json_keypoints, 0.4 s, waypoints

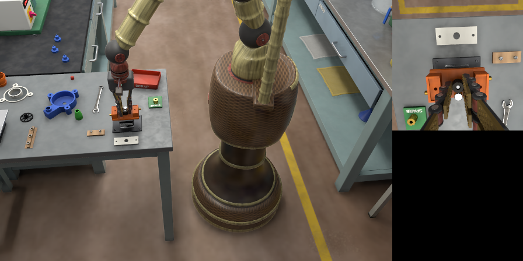R 519 272 936, 2 1 -100, 97 22 2, 19. Base. Camera 140 1290 1974, 6 -67 -74, -99 -11 2
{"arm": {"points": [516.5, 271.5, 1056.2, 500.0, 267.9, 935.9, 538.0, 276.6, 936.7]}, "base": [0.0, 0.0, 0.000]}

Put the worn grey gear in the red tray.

{"arm": {"points": [515.7, 270.1, 1090.6, 508.4, 268.5, 970.4, 527.9, 273.0, 970.8]}}
